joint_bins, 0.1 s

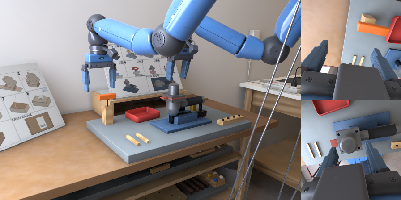R joints -41 18 98 -8 -108 40, 459 80 239, 19 -1 -98, -3 -100 0, 60. L joints 14 29 74 0 -103 -16, 589 344 202, 0 0 -100, -3 -100 0, 94. Torso joints 845. Base. Camera -310 746 419, 79 -56 -27, -57 -82 2

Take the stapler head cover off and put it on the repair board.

128 128 125 128 131 129 163 128 128 128 128 128 128 255 128 128 128 128
